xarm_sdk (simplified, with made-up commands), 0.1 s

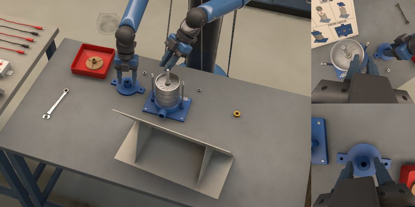R 456 -196 46, 19 5 -98, 23 -97 0, 52. L 459 -25 196, 51 -37 -77, -58 -81 0, 21. Base. Camera 1539 324 1426, -57 -21 -79, -32 95 -1
right.set_servo_cartesian([456.4, -196.2, 46.2, 179.9, -11.5, 13.6])
right.set_gripper_position(466)
left.set_servo_cartesian([458.5, -25.1, 195.9, 179.8, -39.4, -35.4])
left.set_gripper_position(192)
base.move(0.0, 0.0, 0.0)

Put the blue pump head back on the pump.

right.set_servo_cartesian([457.4, -196.0, 32.3, 179.9, -11.8, 11.6])
left.set_servo_cartesian([438.3, 4.0, 189.6, 179.7, -33.7, -37.4])
left.set_gripper_position(238)
base.move(0.1, 0.1, 0.0)
